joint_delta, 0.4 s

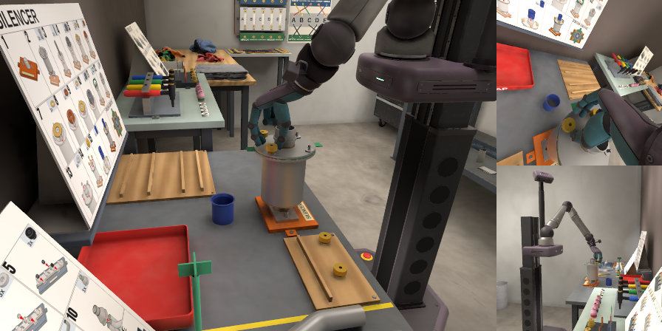R joints -67 47 -31 110 -31 30 114, 452 204 198, 0 0 -100, 74 -67 0, 29, tips 12 24 124, 24 68 126, 6 68 125, -10 40 66, -21 39 59. Torso joints 784. Base. Camera 601 894 469, -14 -90 -42, -99 14 2

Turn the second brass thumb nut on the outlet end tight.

R451494502508514524529498t505502500i500500500m500500500l500500500 B500500500
